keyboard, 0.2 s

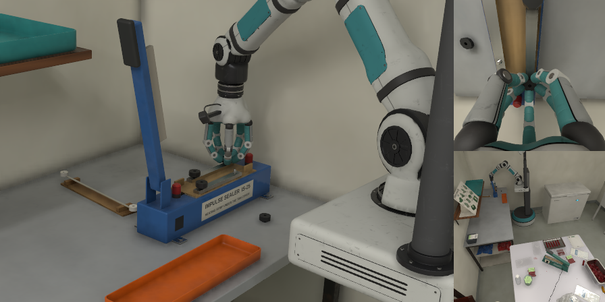R 30 599 1661, 0 100 0, -1 0 100, 20, tips 0 -17 146, 17 -5 146, 10 15 145, -11 14 146, -16 -5 145. Base. Camera 1498, 2 33 94, 100 -5 0

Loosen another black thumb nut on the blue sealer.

> q22 x15
